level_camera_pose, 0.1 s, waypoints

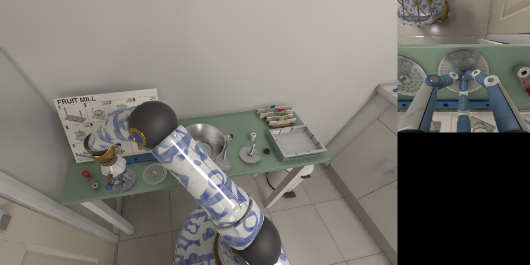R -327 708 335, 0 100 -1, -94 1 35, 6, tips 0 -11 146, 9 5 147, -10 5 146. Base. Head -11 50. Camera 1548, 0 77 64, 100 0 0
R418677334500600499406501535006t500500500i500500500m500500500 B500500500 E500500

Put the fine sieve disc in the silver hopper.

R421667334500600499406501535014t500520488i475485480m526486481 B500499500
